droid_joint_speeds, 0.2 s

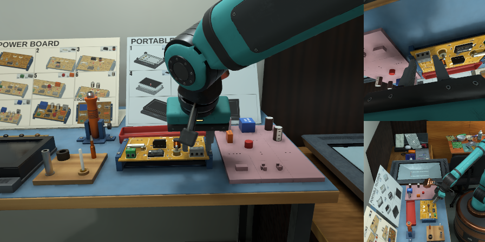R joints -28 -11 125 -25 44 51, 574 200 49, 50 -6 -86, 13 99 0, 37. Camera 59 294 283, 94 -12 -33, -13 -99 -2

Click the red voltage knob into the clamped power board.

[0.24, -0.06, -0.09, 0.27, 0.00, -0.59, 0.66]
